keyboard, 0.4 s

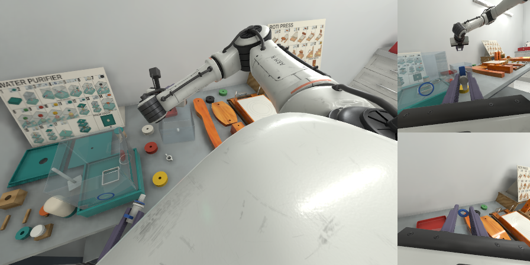R -86 330 546, 15 31 94, 99 0 -15, 31. L -179 447 91, 26 -5 97, 97 -3 -26, 23. Base. Head -49 49. Camera 570, 0 75 66, 100 0 0

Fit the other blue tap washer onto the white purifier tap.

R> x3 L> a76 f8 s24 k2 q9 j2 x22
